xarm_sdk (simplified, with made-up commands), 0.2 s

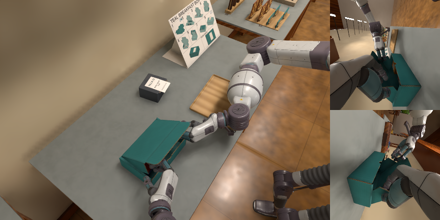R 705 -59 126, 87 -36 -34, 41 91 10, 0, tips 21 50 151, 30 67 152, 6 70 153. L 766 175 136, 64 -49 -59, 46 86 -23, 25, tips 21 -35 153, 30 -81 155, 6 -80 154. Base. Camera 663 499 942, 11 -61 -79, -98 -18 1
right.set_servo_cartesian([705.5, -58.5, 125.7, 163.8, 69.4, 140.4])
right.set_gripper_position(0)
right.move_thumb(21.2, 49.9, 150.9)
right.move_index(29.8, 67.0, 152.2)
right.move_middle(6.1, 69.8, 153.3)
left.set_servo_cartesian([765.9, 175.3, 136.4, -159.0, 50.8, 168.7])
left.set_gripper_position(181)
left.move_thumb(21.4, -34.8, 153.1)
left.move_index(29.7, -80.8, 154.6)
left.move_middle(6.2, -80.4, 154.1)
base.move(0.0, 0.0, 0.0)

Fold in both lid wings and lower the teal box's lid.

right.set_servo_cartesian([706.4, -58.9, 125.1, 164.0, 69.4, 140.5])
right.move_thumb(23.2, 71.9, 141.9)
right.move_index(28.8, 54.0, 146.2)
right.move_middle(6.1, 65.4, 152.1)
left.set_servo_cartesian([777.3, 199.2, 153.4, -160.4, 42.0, 167.7])
left.set_gripper_position(201)
left.move_thumb(21.4, -33.8, 153.1)
left.move_index(29.8, -81.8, 154.6)
left.move_middle(6.2, -82.4, 154.1)
base.move(0.0, -0.1, 0.0)
